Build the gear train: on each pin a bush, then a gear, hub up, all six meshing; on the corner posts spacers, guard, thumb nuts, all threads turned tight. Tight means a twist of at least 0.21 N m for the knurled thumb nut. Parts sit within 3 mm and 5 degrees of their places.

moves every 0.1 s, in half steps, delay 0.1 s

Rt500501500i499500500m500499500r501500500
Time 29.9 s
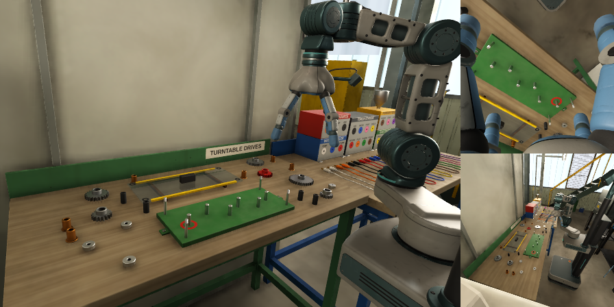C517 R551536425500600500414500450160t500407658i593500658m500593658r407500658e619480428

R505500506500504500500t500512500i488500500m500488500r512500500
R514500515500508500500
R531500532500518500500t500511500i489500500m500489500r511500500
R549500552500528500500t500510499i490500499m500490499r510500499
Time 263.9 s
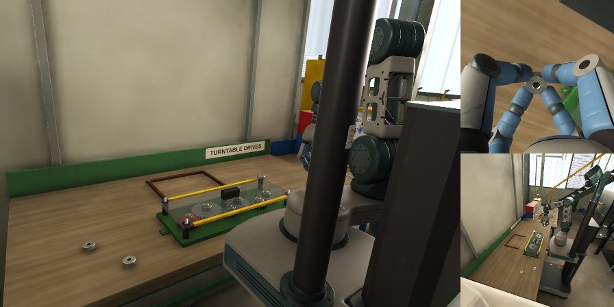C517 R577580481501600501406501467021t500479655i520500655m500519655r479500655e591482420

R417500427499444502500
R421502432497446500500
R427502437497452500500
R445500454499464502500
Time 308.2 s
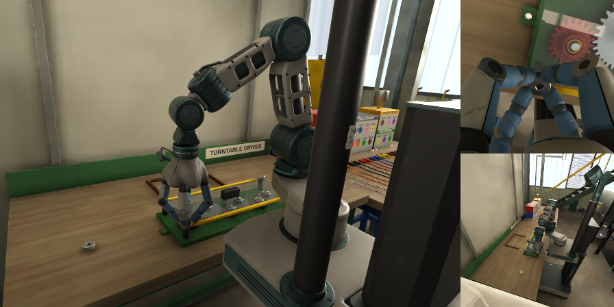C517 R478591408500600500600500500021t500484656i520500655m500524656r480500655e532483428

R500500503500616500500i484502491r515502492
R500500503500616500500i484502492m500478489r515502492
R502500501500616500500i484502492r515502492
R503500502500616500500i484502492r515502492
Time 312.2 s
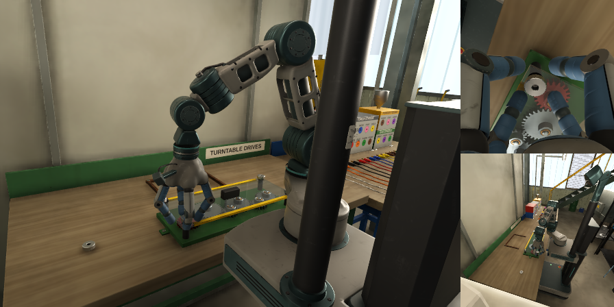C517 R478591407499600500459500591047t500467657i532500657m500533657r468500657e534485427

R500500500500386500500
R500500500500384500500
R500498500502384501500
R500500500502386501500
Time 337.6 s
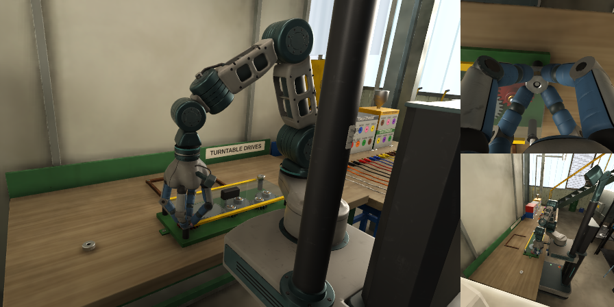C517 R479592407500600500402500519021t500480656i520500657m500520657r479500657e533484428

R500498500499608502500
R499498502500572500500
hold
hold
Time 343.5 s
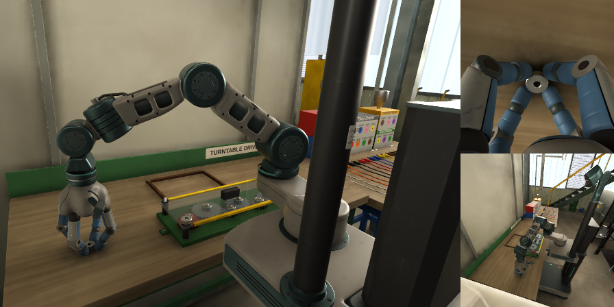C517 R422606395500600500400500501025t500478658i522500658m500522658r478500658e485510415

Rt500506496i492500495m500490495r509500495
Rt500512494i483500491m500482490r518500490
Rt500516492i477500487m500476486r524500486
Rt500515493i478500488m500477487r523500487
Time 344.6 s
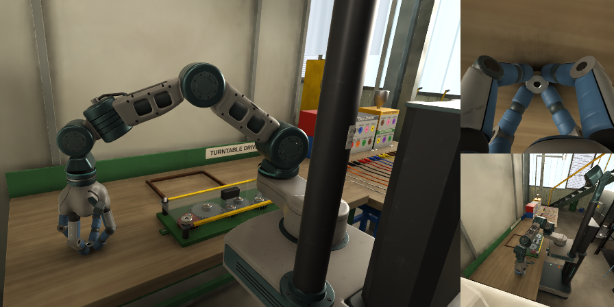C517 R422606395500600500400500501021t500480657i520500657m500520657r480500657e485510415

R502420501500448500500
R507406507500426500500
R518408520500412500500
R532430535500408500500
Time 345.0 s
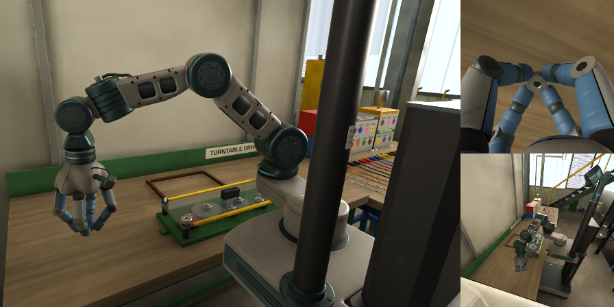C517 R423591396500600500405500468021t500480657i520500657m500520657r480500657e489504417

R544456545500406500500e550476530
R556478556501404498500
R563488566501404498500
R569496573500406500500
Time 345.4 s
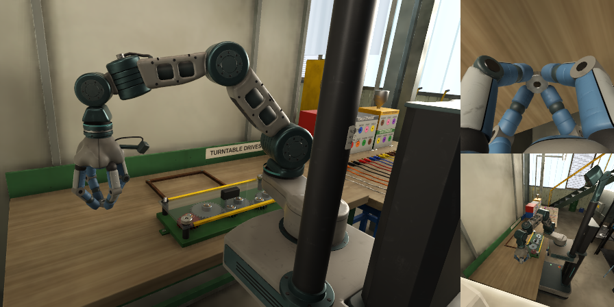C517 R431580405500600499446499416021t500480657i520500657m500520657r480500657e499498423

R572500578500408500500
R574500579500408500500
R574500576503408500500
R568500570503414500500
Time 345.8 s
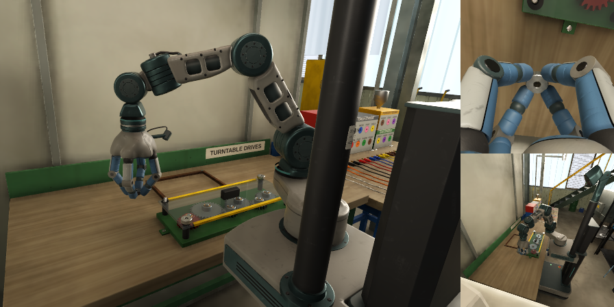C517 R446580421500600499509499400021t500480657i520500657m500520657r480500657e514492430

R562500565500422500500
R546500549500442500500
R530500531501464498500
R514500512501482498500
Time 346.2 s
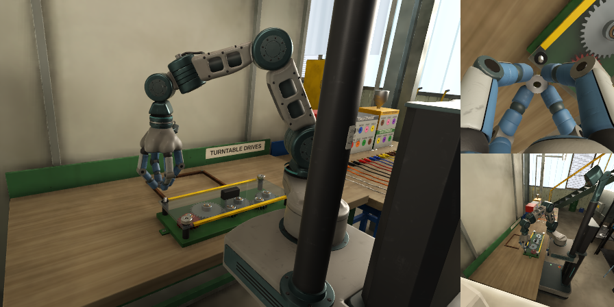C517 R458580434499600499559500419021t500480657i520500657m500520657r480500657e526488435

hold
hold
hold
hold
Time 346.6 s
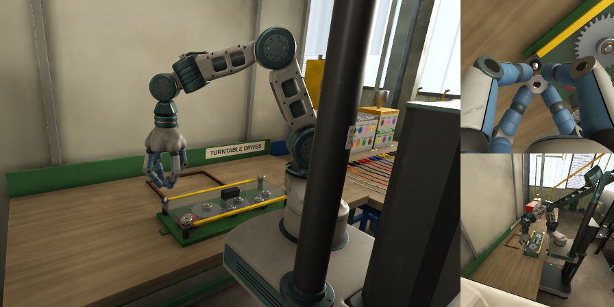C517 R460580436500600500565500424021t500480657i520500657m500520657r480500657e527488435

R500504500500490500500
R498510499500476500500
R498520499500454500500
R496526499500436500500
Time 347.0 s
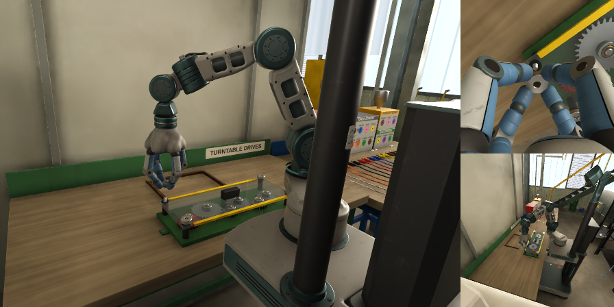C517 R460581436500600500571500429021t500480657i520500657m500520657r480500657e526488435

R497528500500432500500e488514499
R498526499500440500500
R500522500502460501500
R498520499502480501500
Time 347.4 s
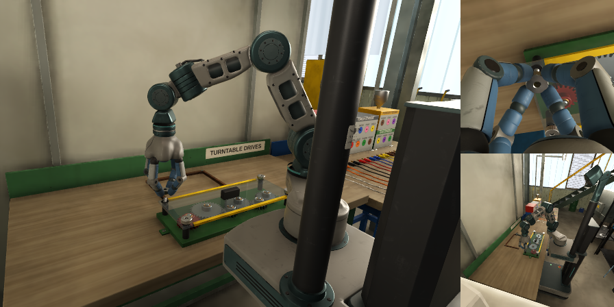C517 R459587435500600500594500467021t500480657i520500657m500520657r480500657e524490435

R498518499500494500500
R500514500
R502508501
hold
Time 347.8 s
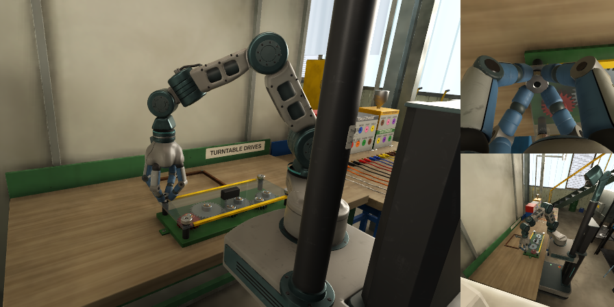C517 R459590435500600500597500476021t500480657i520500657m500520657r480500657e522491435

hold
R500500500500546500500
R500500500500592500500
R500500500500614500500
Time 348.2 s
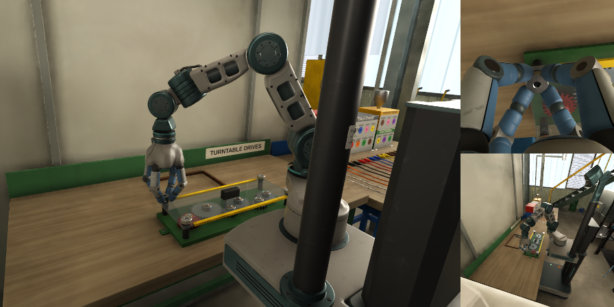C517 R459591435500600500594500465021t500480657i520500657m500520657r480500657e522491435

R500500500500616500500
R500500500500616500500
R500500500500616500500e503504500
R500500500500616500500
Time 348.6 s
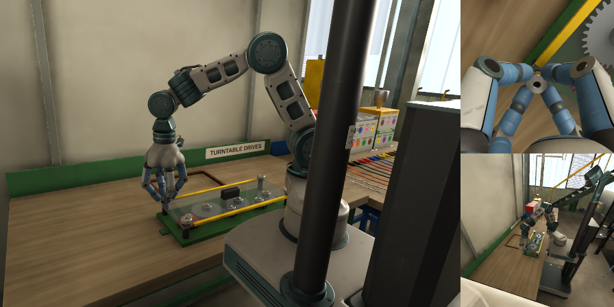C517 R459591435500600500538500408021t500480657i520500657m500520657r480500657e522491435

R500500500500616500500
R500500500500614500500
R500500500500614500500
R500500500500616500500e501508498
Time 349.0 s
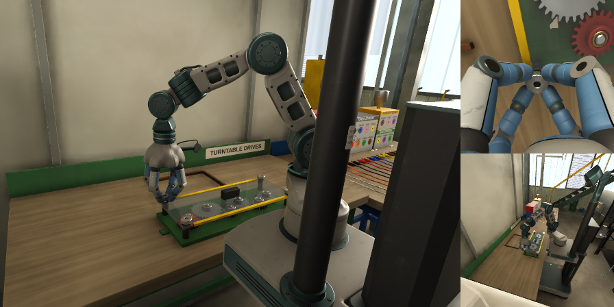C517 R459591435500600500458500409021t500480657i520500657m500520657r480500657e523491435

R500500500500616500500
R500500500500616500500
R500500500500616500500
R500498500500616500500
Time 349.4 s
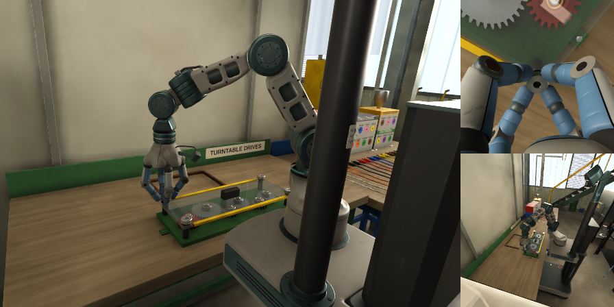C517 R459591435500600500405500469021t500480657i520500657m500520657r480500657e523492435

R500498500500616500500
R499500502500616500500
R499498502500616500500e503508500
R500498500500616500500t500513494i478499488r522499489
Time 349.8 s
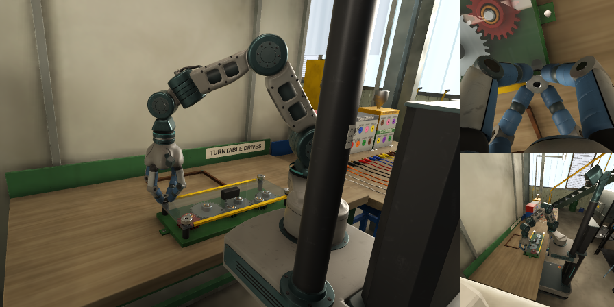C517 R459591435500600500413500549021t500480657i520500657m500520657r480500657e522492435

R500498500499616502500
R499500502499616502500
R500498500500616500500i478499488r522499488
R500498500500616500500
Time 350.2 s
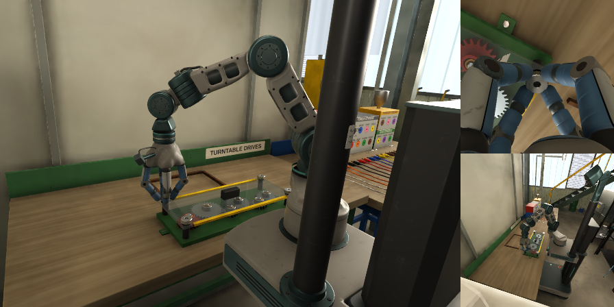C517 R459591435500600500477500597022t500479657i520500657m500520657r480500657e523493435

R500498500500616500500
R500498500500616500500e506508499
R500498500500616500500
R500498500502616501500
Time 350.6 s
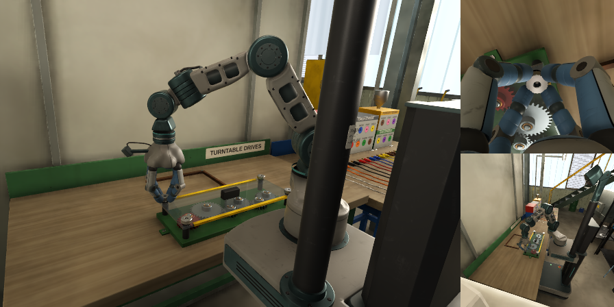C517 R459591435501600500557500582022t500479657i520500657m500520657r480500657e523493435

R500500500502608501500t500510495i483499491m500483491r517499491
R500498500500568500500t500503498i494500497m500494497r506500497
Rt500499500i501500500m500501500r499500500
R500498500500502500500t500497500i503500500m500503500r497500500
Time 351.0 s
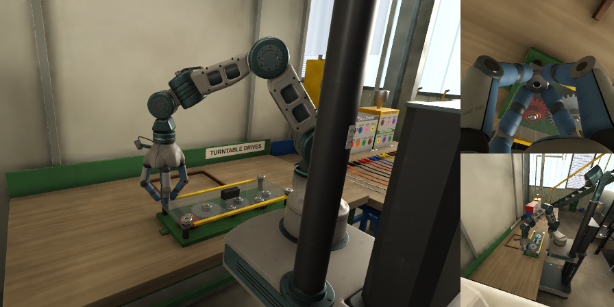C517 R459591435500600500596500527022t500479657i520500657m500520657r479500657e523494435

R500498500500496500500t500495500i505500500m500505500r495500500
R500500500500496500500t500488500i512500500m500512499r488500499
R500500500500488500500t500491500i510500500m500510500r490500500
R500502500500452500500i507500500m500507500r493500500
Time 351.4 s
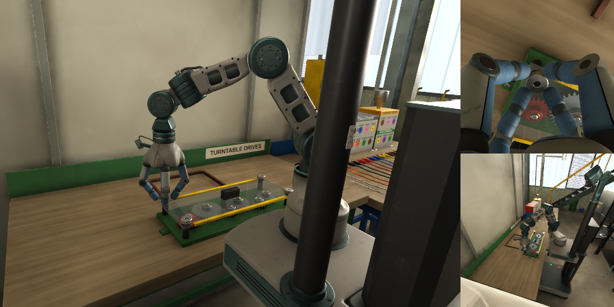C517 R459591435500600500596500527034t500473657i525500657m500526657r474500658e523494435

R500500500500412500500r498500500
R500500500500390500500
R500500500500386500500
R502500501500384500500e503502500
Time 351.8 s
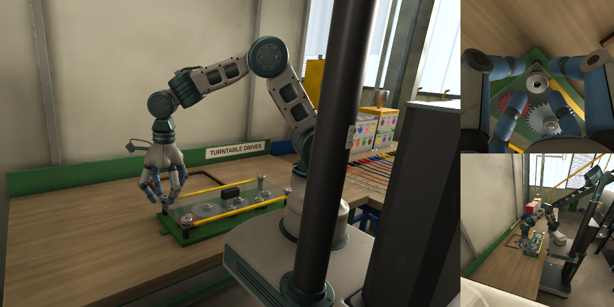C517 R459591435500600500570500571046t500467657i532500657m500533657r467500657e523493435

R500500500500384500500
R502500501500386500500
R500500500500386500500
R500500500500386500500
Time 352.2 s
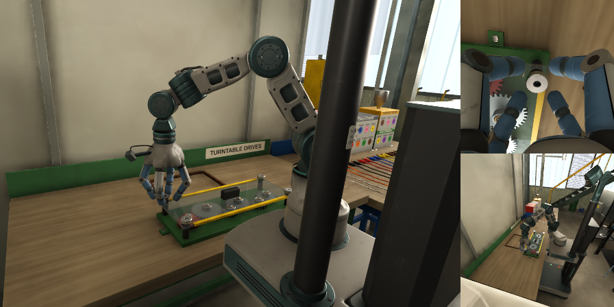C517 R459591435500600500495500600046t500467657i532500657m500533657r468500657e523493435

R500500500500384500500
R500500500500384500500
R500500500500386500500e500504500
R500498500501386498500
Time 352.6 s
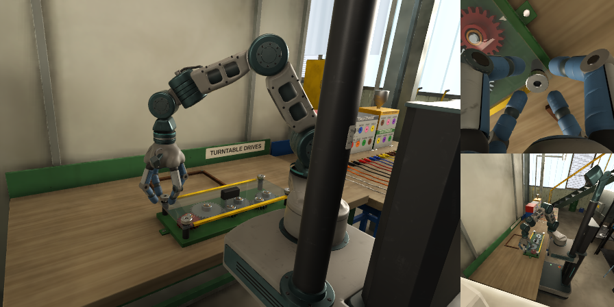C517 R459591435500600500423500564046t500467657i532500657m500533657r468500657e523492435

R500498500501386498500
R500500500500386500500
R500502500500386500500
R500500500500384500500
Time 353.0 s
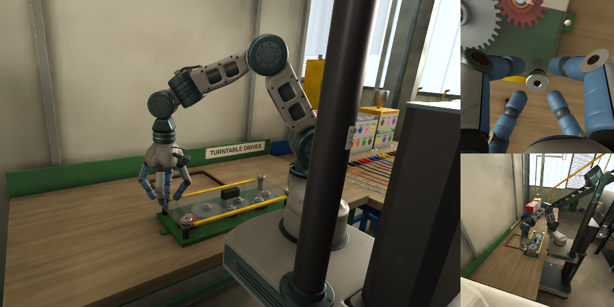C517 R459591435500600500401500488046t500467657i532500657m500533657r468500657e523492435

R500500500501384498500
R500500500500386500500e503502500
R500498500500386500500
R500498500500386500500
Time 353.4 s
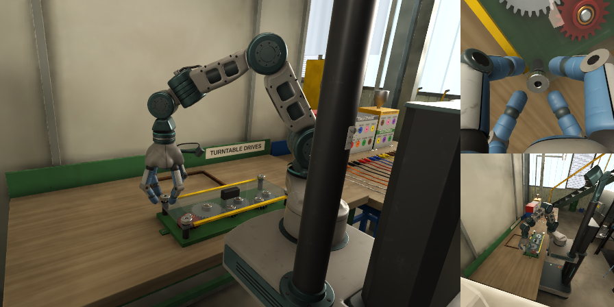C517 R459591435500600500441500419046t500467657i532500657m500533657r468500657e523492435

R500500500500386500500
R500502500500386500500
R500500500500384500500t500504500i496500500m500496500r504500500
R500500500500384500500
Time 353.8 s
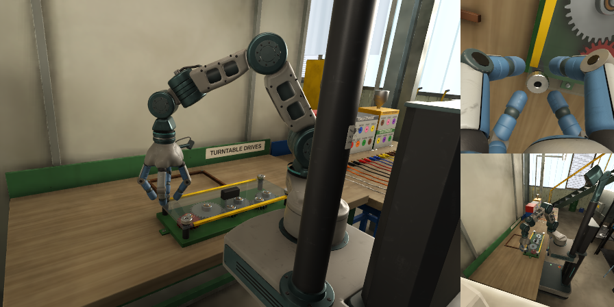C517 R459591435500600500519500402046t500467657i532500657m500533657r468500657e522491435

R500500500500386500500e506502499
R500500500500386500500t500503499i494500498m500494498r506500498
R500498500500392500500t500499500i499500500m500499500r501500500
R500500500500430500500t500504498i493500497m500492497r508500497
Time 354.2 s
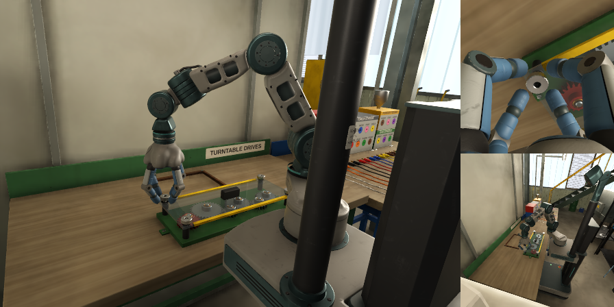C517 R459591435500600500585500447038t500471657i528500657m500529657r472500657e522492435

Rt500508497i488500495m500487495r513500495
Rt500510496i485500493m500484493r516500493
Ri489500495m500489495r511500495
Rt500493504i509500504m500510504r492500503
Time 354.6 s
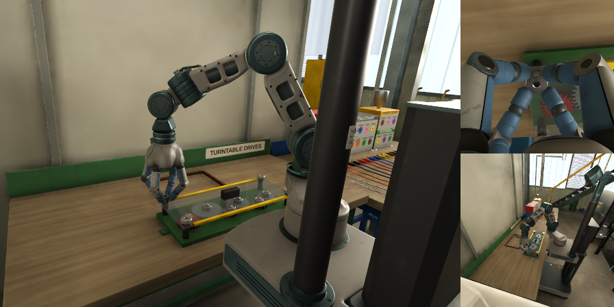C517 R459591435501600500597499476024t500478654i521500654m500520654r478500655e522491435

Rt500497502i500500501m500499501r502500500
R498500499500502503500t500503499i491500497m500490496r511500496
Rt500512494i480500490m500479490r521500490
R500500500502504501500t500511495i482500491
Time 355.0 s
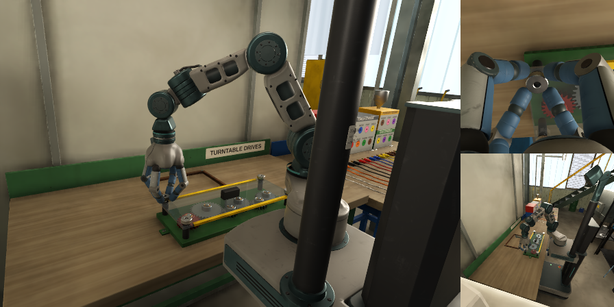C517 R459591435500600500597500475027t500476656i522500655m500522656r478500656e522491435

R499500502500528500500
R499498502500570500500
R499498502500602500500
R499500502500614500500r518500491
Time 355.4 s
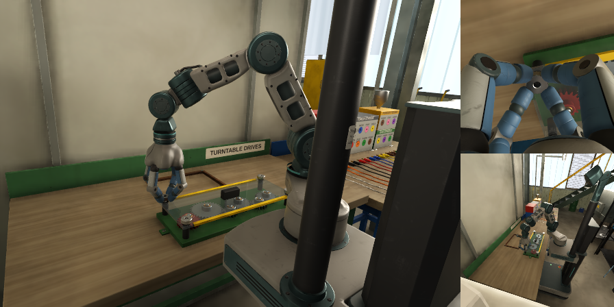C517 R459591435500600500589501454022t500480654i520500655m500520655r479500655e522491435

R499500502499616502500e503508500
R499498502499618502500
R499498502499618502500
R497500500500618500500
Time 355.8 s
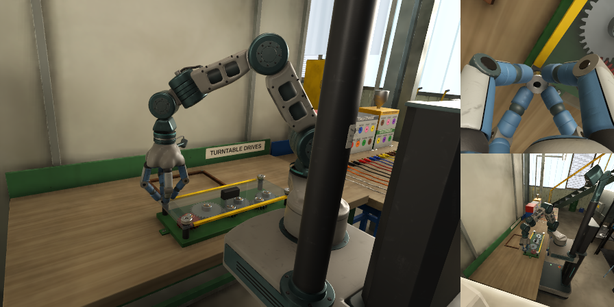C517 R459591435499600500527500404022t500480654i520500655m500520655r479500655e523492435

R499500502500616500500
R499500502500616500500
R499500502497616500500
R499500502499616502500e503508500
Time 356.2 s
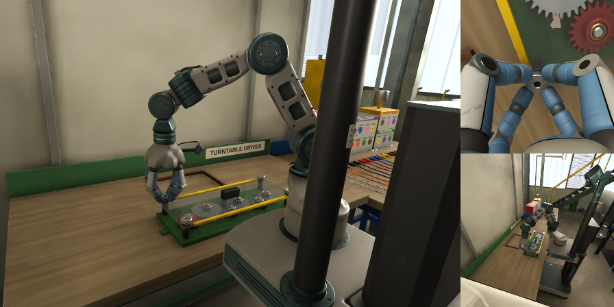C517 R459591435500600501448500415022t500480654i520500655m500520655r480500655e523492435

R499500502499616502500
R499498502500616500500
R499500502498616499500
R499500502499616502500
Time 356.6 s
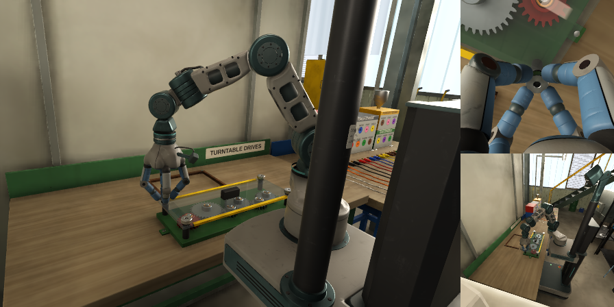C517 R459591435499600501402500481022t500479654i520500655m500520655r480500655e523492435

R499500502499616502500
R499500502499616502500
R499500502500616500500e501508498
R500500500499616502500
